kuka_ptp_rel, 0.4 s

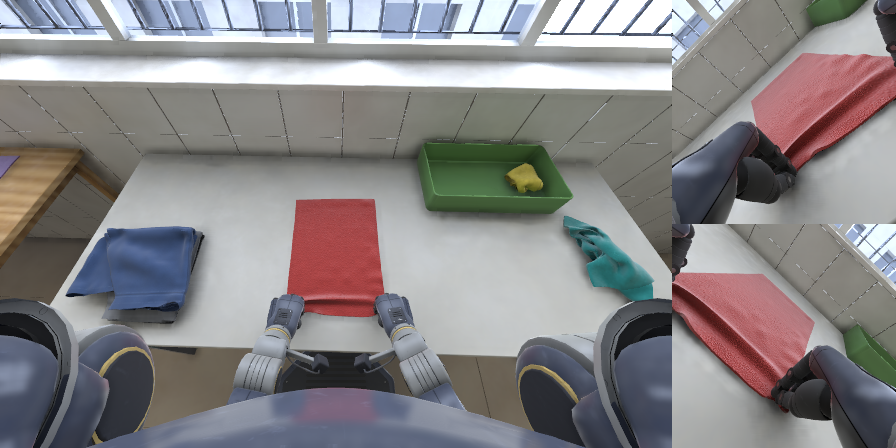R joints -3 -51 -13 116 -28 -19 21, 251 -117 797, 18 3 -98, 97 15 19, 0, tips 14 48 124, 23 51 126, 2 46 125, -13 48 122, -28 51 110. L joints 11 -54 -19 115 -20 -15 3, 250 99 798, 19 -2 -98, -97 13 -19, 0, tips 14 -41 124, 21 -47 125, 3 -53 127, -12 -48 121, -28 -50 109. Torso joints 638. Base. Head 0 58. Camera 98 0 1485, 53 0 -85, 0 -100 0

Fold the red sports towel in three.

R: PTP_REL {A1 0.19, A2 -1.20, A3 -0.42, A4 1.42, A5 -0.39, A6 -0.29, A7 -0.13}
R: GRIP(30.7)
R: SET_thumb({thumb_x -1.8, thumb_y -39.7, thumb_z 8.3})
R: SET_index({index_x 0.5, index_y 28.9, index_z 3.1})
R: SET_middle({middle_x 0.8, middle_y 23.3, middle_z 1.5})
R: SET_ring({ring_x 0.7, ring_y 17.3, ring_z 0.0})
R: SET_little({little_x 0.9, little_y 13.5, little_z -1.1})
L: PTP_REL {A1 -0.46, A2 -1.09, A3 -0.02, A4 1.44, A5 -0.62, A6 -0.35, A7 0.52}
L: GRIP(33.7)
L: SET_thumb({thumb_x -2.8, thumb_y 37.0, thumb_z 8.9})
L: SET_index({index_x 0.6, index_y -26.7, index_z 2.0})
L: SET_middle({middle_x -0.1, middle_y -24.8, middle_z 2.8})
L: SET_ring({ring_x 0.8, ring_y -20.0, ring_z -0.6})
L: SET_little({little_x 2.5, little_y -16.5, little_z -0.1})
